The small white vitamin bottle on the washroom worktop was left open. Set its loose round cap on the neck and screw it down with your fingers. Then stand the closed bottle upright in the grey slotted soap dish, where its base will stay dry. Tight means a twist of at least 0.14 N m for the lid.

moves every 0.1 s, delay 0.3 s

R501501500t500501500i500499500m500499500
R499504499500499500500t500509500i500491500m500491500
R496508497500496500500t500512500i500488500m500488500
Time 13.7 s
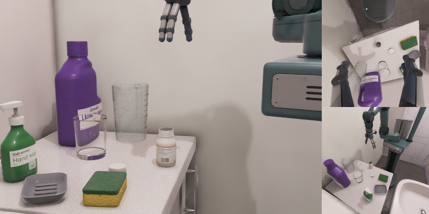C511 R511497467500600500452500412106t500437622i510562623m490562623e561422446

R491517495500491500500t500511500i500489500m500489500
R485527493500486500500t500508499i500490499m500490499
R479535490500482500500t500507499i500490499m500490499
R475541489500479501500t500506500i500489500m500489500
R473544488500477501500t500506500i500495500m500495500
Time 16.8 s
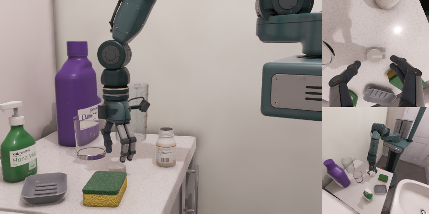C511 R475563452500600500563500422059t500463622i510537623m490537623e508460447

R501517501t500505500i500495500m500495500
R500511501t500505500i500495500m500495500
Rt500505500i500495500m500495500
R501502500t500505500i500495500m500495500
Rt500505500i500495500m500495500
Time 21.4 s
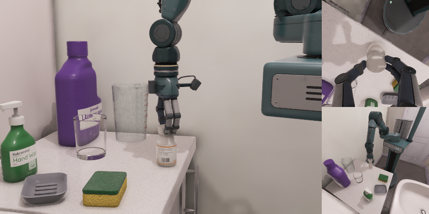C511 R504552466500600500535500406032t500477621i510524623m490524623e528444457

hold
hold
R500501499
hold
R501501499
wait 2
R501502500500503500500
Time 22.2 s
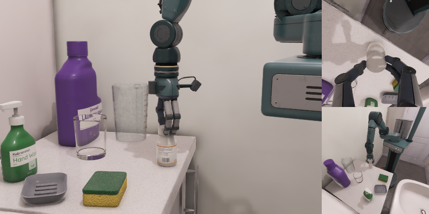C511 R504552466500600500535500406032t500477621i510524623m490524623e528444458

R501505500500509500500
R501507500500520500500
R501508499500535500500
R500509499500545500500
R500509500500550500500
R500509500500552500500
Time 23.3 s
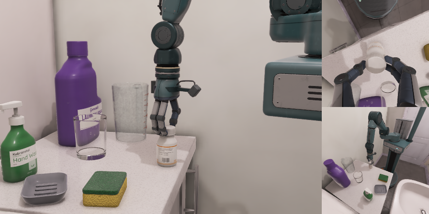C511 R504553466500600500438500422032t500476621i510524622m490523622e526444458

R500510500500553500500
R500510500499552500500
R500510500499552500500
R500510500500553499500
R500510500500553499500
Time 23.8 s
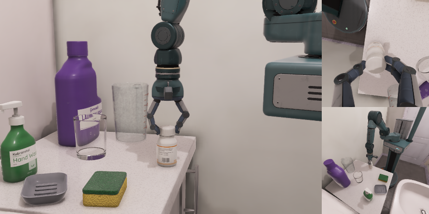C511 R504553466500600501400500505032t500476621i510523622m490523622e523443458

R500510500500553500500
R500510500500552500500
R500510500499552500500
R500510500499552500500
R500510500500553500500
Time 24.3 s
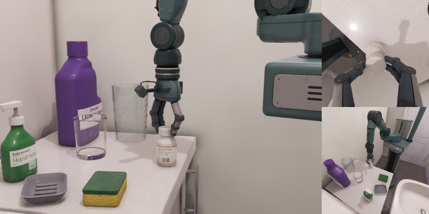C511 R504553466500600500446500584032t500476621i510524622m490523622e521443458

R500510500500553499500
R500510500499553500500
R500510500499552500500
R500510500500552500500
R500510500500550499500
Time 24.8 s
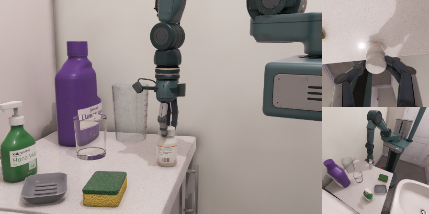C511 R504553466500600500537500593032t500477621i510524622m490523622e518442458

R500509500499545500500
R500510500499537500500
R501510500500525500500
R501510500500515500500
hold
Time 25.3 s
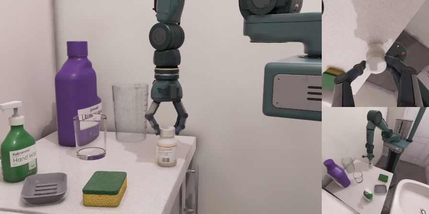C511 R504553466500600500596500529032t500477621i510524622m490523622e517442457

hold
R500510500499505500500
R500511500499510500500
R500511500500513500500
R500511500500514499500
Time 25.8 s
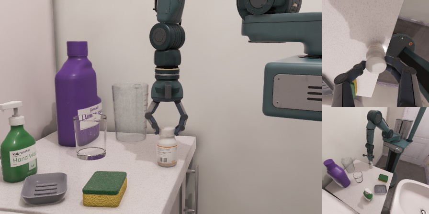C511 R504553466500600500600500505032t500477621i510524622m490523622e516442457

R500512500500510499500
hold
hold
R500511501499501500500
hold
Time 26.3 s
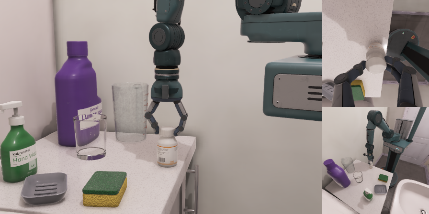C511 R504553466500600501599500486032t500477621i510524622m490523622e516442457

hold
R500506500500498500500
R500499499500495500500
R497488495500489500500
R493477489500483500500
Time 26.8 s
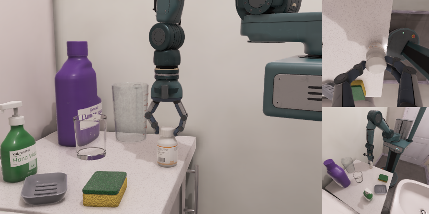C511 R504553466500600500599500486032t500477621i510524622m490523622e516442457

R485476475500479501500
R478483463500476500500
R472489457500475500500
R470492457500475500500
R472494457499475500500
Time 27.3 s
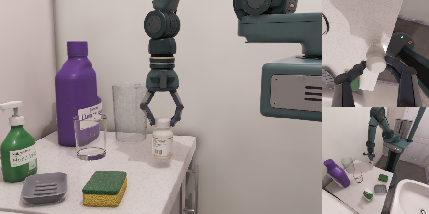C511 R500546461500600500600500509032t500477621i510524622m490524623e518436449

R472495457499475500500
R472496457499475501500
R473497458500475501500
R477498464500479500500
R482500472500484500500
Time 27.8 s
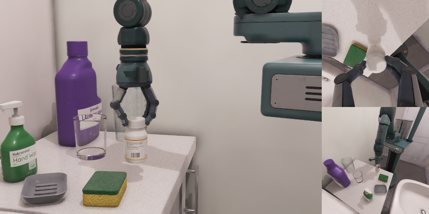C511 R485541438501600500585499553032t500477621i510524622m490524623e512434431

R489503482499489500500
R495505490499493501500
hold
hold
R501501501500500500500
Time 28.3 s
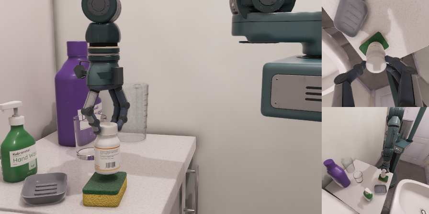C511 R473540420501600500562499579032t500477621i510524622m490524623e506437419

hold
R501500500
R502501500
R503506500
R503512500
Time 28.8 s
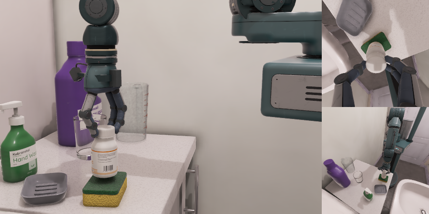C511 R472541419500600500560500580032t500477621i510524622m490524623e505437419

R502516500
R501517501
R502516501
R502516501500501500500
R501515501500506500500
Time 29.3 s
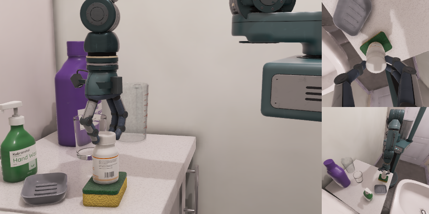C511 R473545419500600500560500580032t500477621i510524622m490524623e503440419

R500513501500513500500
R500511500500528500500
R500510500500539500500
R501509501500537499500
R501509501499527499500
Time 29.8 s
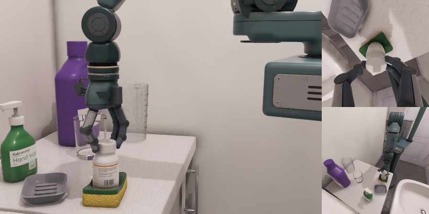C511 R473549419499600500567500575032t500477621i510524622m490524622e500442419

R501509501499515500500
hold
hold
R501505502500498499500
R501499501500493499500
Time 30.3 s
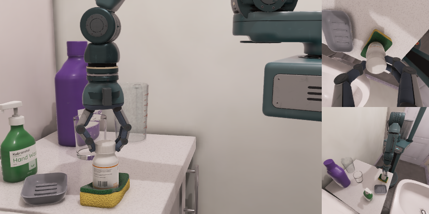C511 R473549419500600500594501533032t500477621i510524622m490524622e500442418

R501489501500486500500
R499481502500479500500
R487482503500473500500
R472487503500469500500
R464495503500467500500
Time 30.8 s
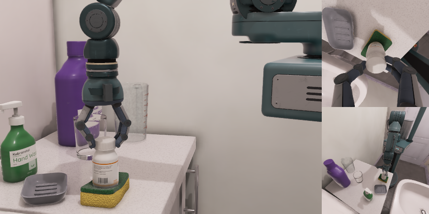C511 R473546419500600500590500543032t500477621i510524622m490524623e502440418

R461499504500467500500
R461502504500467501500
R462504504500468501500
R468505504500472501500
R475506503500478501500
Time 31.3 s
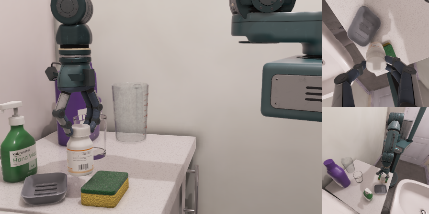C511 R458541420501600500554499584032t500477621i510524622m490524623e499444419

R485507502500485501500
R494506501500491501500
R499504501
hold
R501500500
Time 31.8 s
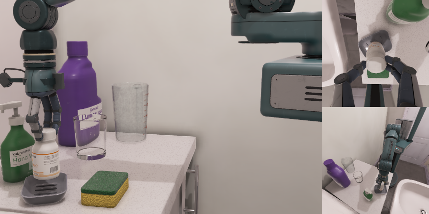C511 R442543422501600500511500599032t500477621i510524622m490524623e491456419

R501500500500500500500
hold
hold
hold
hold
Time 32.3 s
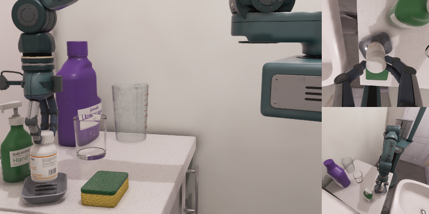C511 R442544422500600500508500600032t500477621i510524622m490524623e491458420

hold
R502499501
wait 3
R502502500
R502504500
R502505500
R501506500
